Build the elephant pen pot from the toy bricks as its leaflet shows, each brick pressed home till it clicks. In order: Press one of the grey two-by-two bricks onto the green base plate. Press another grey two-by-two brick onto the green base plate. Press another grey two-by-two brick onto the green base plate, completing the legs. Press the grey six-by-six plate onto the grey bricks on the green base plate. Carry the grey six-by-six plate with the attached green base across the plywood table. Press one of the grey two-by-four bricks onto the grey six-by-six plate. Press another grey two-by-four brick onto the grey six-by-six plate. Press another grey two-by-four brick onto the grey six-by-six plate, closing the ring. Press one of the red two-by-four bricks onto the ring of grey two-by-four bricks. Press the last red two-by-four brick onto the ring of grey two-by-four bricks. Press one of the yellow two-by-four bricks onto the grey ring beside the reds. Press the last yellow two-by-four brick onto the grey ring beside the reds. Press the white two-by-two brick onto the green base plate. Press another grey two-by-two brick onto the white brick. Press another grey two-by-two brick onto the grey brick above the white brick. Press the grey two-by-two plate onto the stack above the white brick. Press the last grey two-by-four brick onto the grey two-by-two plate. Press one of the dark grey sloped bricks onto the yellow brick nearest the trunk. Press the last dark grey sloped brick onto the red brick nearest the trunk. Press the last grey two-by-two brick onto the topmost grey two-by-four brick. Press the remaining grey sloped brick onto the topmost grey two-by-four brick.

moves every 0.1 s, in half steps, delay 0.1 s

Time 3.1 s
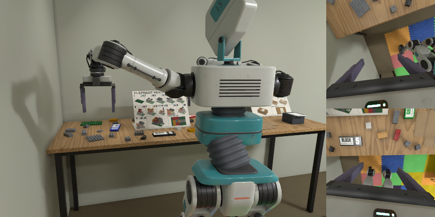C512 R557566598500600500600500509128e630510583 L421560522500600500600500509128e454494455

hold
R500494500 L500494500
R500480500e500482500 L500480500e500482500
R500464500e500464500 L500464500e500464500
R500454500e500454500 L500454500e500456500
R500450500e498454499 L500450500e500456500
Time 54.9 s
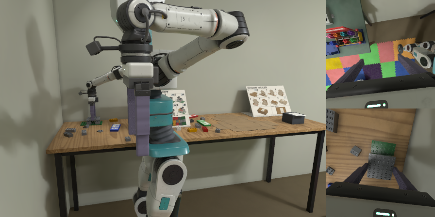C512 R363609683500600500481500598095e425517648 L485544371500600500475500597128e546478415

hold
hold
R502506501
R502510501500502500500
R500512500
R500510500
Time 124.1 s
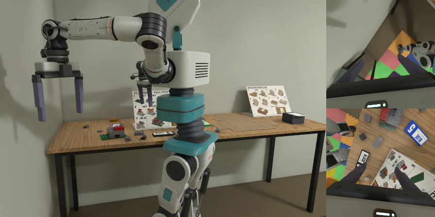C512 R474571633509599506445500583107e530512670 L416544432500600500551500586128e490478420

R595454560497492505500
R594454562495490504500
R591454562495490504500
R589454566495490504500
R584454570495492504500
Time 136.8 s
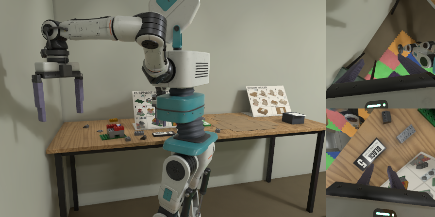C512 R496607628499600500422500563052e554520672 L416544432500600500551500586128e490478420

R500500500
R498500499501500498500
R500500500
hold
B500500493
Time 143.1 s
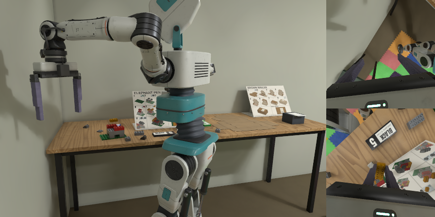C512 R510593641500600500412500548031e583512667 L416544432500600500551500586128e487478422

B500500582
B500500582
B500500582
B500500581
B500500579
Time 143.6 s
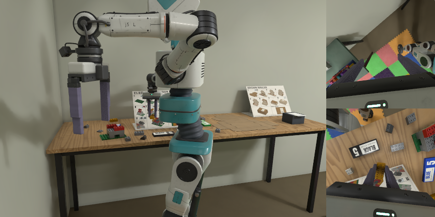C512 R482593631500600500402500522031e540512676 L450544404500600500525500597128e525478413

B500500576
B500500573
B500500570
B500500566
B500500560
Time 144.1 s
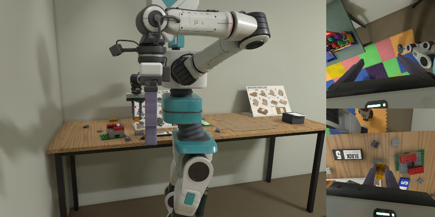C512 R455593610500600500400500490031e500512672 L496544385500600500494500600128e561478416

B500500555
B500500549
B500500543
B500500536
R501500503 L497500501 B500500529
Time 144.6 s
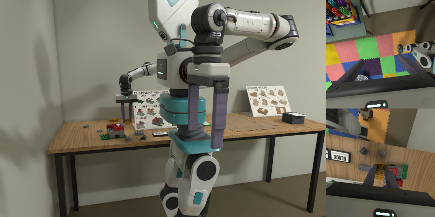C512 R442593594500600500404500471031e473512663 L525544381500600500475500597128e585478425

B500500521
B500500514
B500500507
B506500498
B519500487
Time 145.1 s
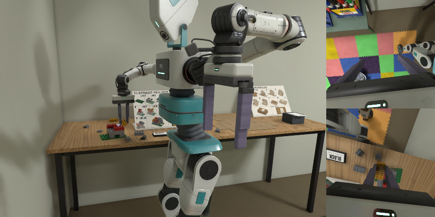C512 R439593589500600500406500466031e464511658 L534544380500600500469500595128e593478428

B531499479
L491502499 B533499478
B524500484
hold
hold
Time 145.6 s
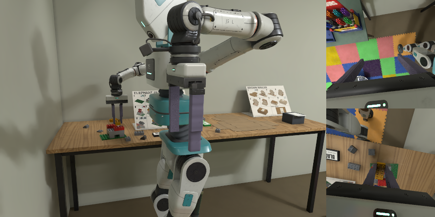C512 R429593591501600500404501472031e459512659 L510544377501600500475500597128e573478421

hold
hold
hold
hold
hold
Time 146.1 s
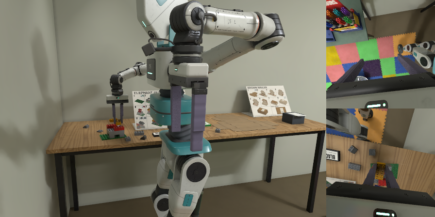C512 R430593591500600500404500472031e460511659 L512544377500600500475500597128e573478421

R499496528500494500500
R500492557500488500500
R500496564500488500500
R500502557500488500500
R498512548500490500500
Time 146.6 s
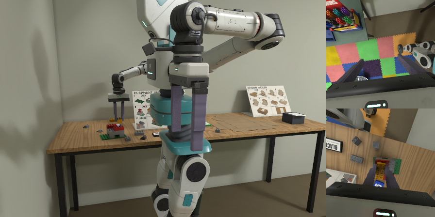C512 R430592602500600500407500464031e469509663 L512544377500600500475500597128e573478421

R498518541500492500500
R498518525502494501500
R499514509
R500508500
hold
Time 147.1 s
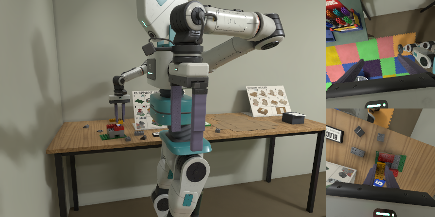C512 R429596609500600500409500459031e476508664 L512544377500600500475500597128e573478421

hold
R500524500498500499500
R500544500
R498534499
R498514496
